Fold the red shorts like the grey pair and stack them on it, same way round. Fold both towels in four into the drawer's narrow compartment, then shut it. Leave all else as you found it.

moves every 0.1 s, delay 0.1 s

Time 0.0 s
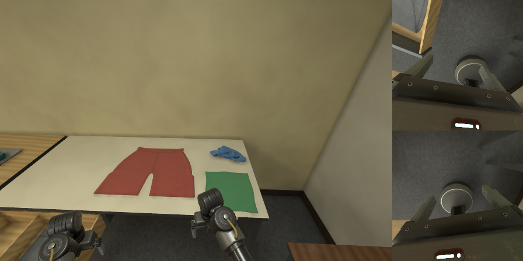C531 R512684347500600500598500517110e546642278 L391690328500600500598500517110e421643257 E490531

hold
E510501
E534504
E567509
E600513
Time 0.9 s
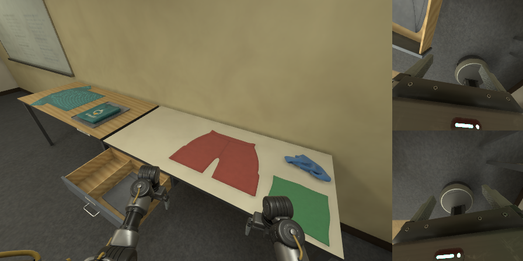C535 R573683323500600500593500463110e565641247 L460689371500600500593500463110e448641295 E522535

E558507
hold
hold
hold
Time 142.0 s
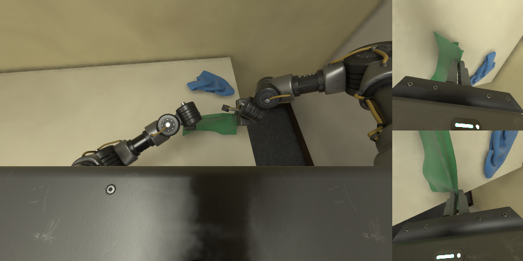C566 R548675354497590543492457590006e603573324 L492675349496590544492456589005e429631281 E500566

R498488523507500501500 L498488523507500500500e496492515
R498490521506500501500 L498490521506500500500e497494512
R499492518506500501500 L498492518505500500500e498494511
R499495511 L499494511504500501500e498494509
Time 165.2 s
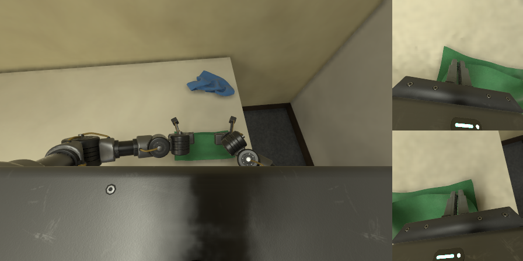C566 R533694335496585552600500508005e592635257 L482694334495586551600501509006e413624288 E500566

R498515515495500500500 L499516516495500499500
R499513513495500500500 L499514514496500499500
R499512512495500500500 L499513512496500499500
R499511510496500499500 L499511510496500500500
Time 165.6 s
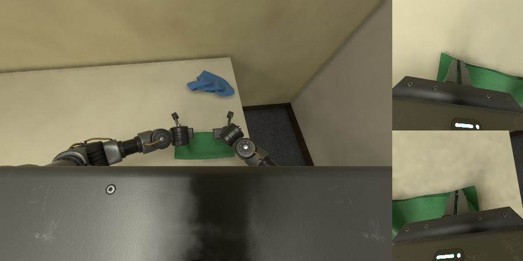C566 R532700341496589545600500508005e584636259 L482700340496589545600500509006e417627285 E500566

R499507506 L499507506
R500503502
hold
hold
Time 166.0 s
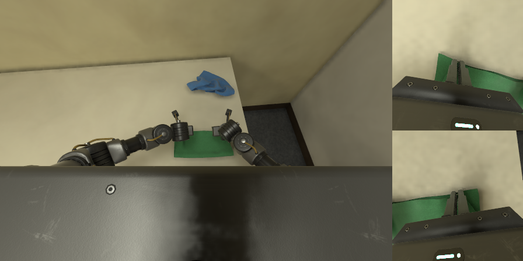C566 R532703344497591542600500508005e581636261 L481703343496591542600500509006e420628284 E500566

hold
R501500500 L499500500
R503500500500500500509 L497500500500500500509
R505500500 L496500499
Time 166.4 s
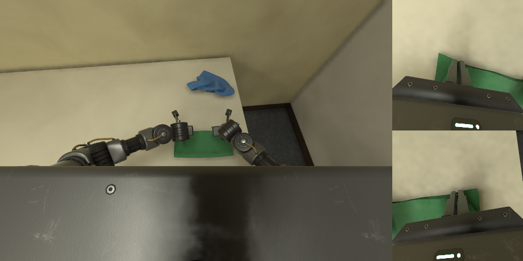C566 R532703344497591542600500508005e581636261 L481703343496591542600500509006e419628285 E500566

R505500500500500500519 L496500499500500500517
R505500500 L496500499
R505500500500500500511 L495500500500500500511
R505500500 L495500500
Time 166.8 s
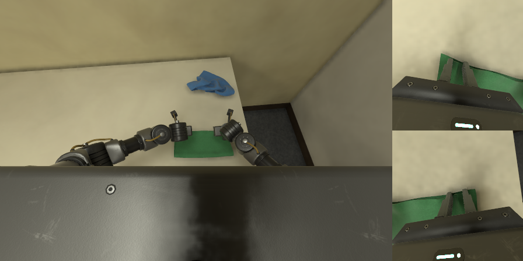C566 R534703344497591542600500509024e582636260 L480703343496591542600500509024e418628284 E500566

R505499500500500500503 L495499500500500500503
R505495501e505499500 L496494500
R504489501e505499500 L496489500
R503482502e504499499 L496482501
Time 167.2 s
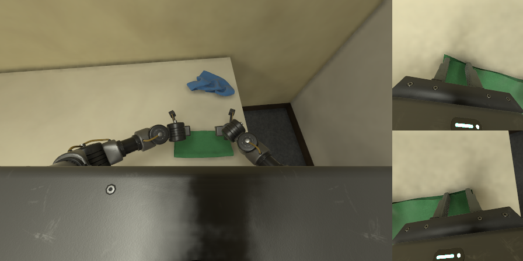C566 R536703344497591542600500508038e583636260 L478703342496591542600500509038e416628283 E500566

R503478503500499500500e502500497 L495478502
R507477505501497501500e504500496 L493477503501500500500
R510479507502495501503e505500495 L490480503502500500503
R514481509503494501500 L485482503503500500500
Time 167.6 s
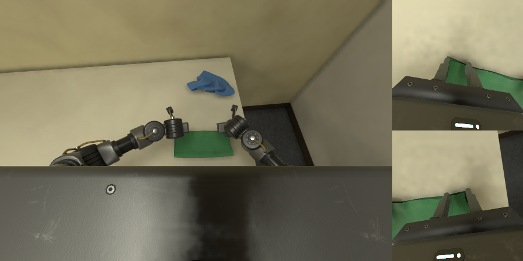C566 R538695345496590543600500510038e585636259 L476695343496591542600500509038e414628281 E500566

R517483512503494500500 L483483504503501500500
R520485513502494500500 L479484504503500500500
R522485515502495501500 L477486504503500500500
R524487515502495501500 L475487504503500501500
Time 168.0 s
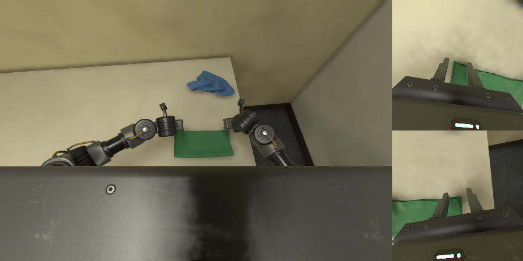C566 R544688350492589545598500518041e586636257 L470688345497589546600499508041e407627280 E500566

R523488515502495501500 L477489503
R523490514502496500500 L478490504502500500500
R520491513502497500500 L480492503502500500500
R513495508501498500500 L487495502
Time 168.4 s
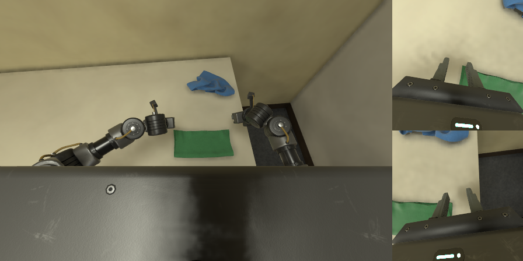C566 R553683355487587547597501524041e585636259 L461683346496587548600500508041e400626276 E500566

hold
hold
hold
R501500500
R502500500 B500500501
